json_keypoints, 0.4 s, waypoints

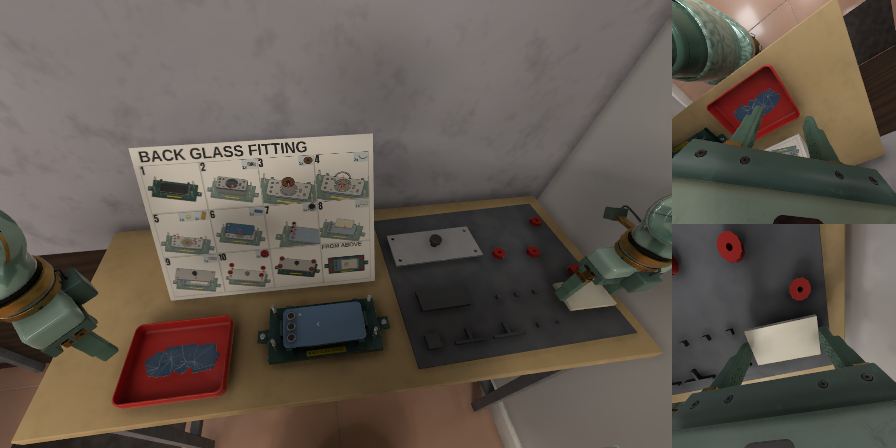R 367 -529 38, 1 1 -100, 0 -100 -1, 91. L 346 316 128, -1 0 -100, 71 71 -1, 56. Base. Head -7 49. Camera 154 -10 547, 66 -8 -75, -12 -99 0
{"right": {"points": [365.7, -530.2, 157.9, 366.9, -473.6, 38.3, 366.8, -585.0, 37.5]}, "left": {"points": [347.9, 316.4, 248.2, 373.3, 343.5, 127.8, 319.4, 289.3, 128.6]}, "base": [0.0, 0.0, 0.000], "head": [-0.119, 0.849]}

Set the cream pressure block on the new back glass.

{"right": {"points": [365.1, -459.6, 208.4, 388.2, -411.0, 88.7, 343.6, -507.4, 88.1]}, "left": {"points": [347.5, 316.9, 248.3, 372.9, 344.0, 128.0, 319.0, 289.8, 128.7]}, "base": [-0.1, 0.0, 0.000]}
